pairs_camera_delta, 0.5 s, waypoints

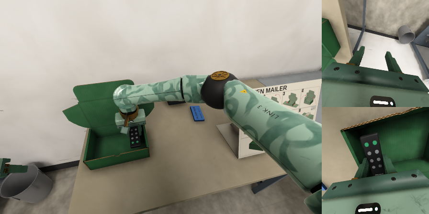R -119 117 592, -1 73 68, -97 15 -17, 41. L -475 205 421, -10 42 90, -97 15 -18, 60. Base. Camera 570, 0 -73 -68

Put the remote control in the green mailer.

R: position x=+0 y=+45 z=+42 grip=+10 | L: position x=+0 y=+0 z=-1 | base forward=+0 left=+0 turn_left=+0.0
